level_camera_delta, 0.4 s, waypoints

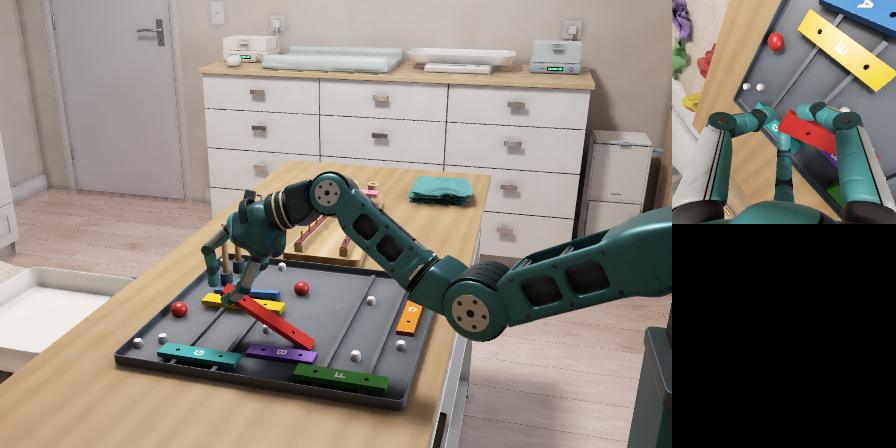R -177 483 990, -49 86 8, 85 50 -15, 29, tips 0 -20 151, 22 13 152, -20 12 153. Base. Camera 1366, 0 35 93, 100 0 0

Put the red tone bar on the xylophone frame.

R586427487501505499485i494497498m506497497 B500500500
